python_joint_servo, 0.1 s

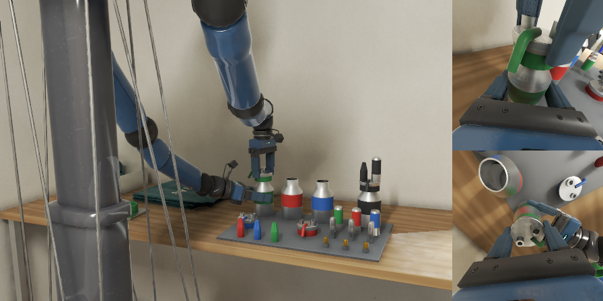R joints -18 45 44 0 -89 -57, 650 -28 997, 0 0 -100, -97 26 0, 62. L joints -12 25 32 114 -35 52, 651 -29 916, 68 -69 -26, -71 -70 0, 71. Torso joints 830. Base. Camera -774 -730 1338, 85 51 -16, 51 -86 -3
right.servo_j([-0.318, 0.787, 0.762, -0.001, -1.548, -0.992])
right.gripper.move(0.062)
left.servo_j([-0.212, 0.433, 0.550, 1.985, -0.619, 0.909])
left.gripper.move(0.071)
torso.move(0.830)
base.move(0.000, 0.000, 0.000)

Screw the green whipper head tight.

right.servo_j([-0.318, 0.794, 0.747, -0.002, -1.542, -0.477])
right.gripper.move(0.052)
left.servo_j([-0.214, 0.434, 0.551, 1.984, -0.613, 0.912])
left.gripper.move(0.060)
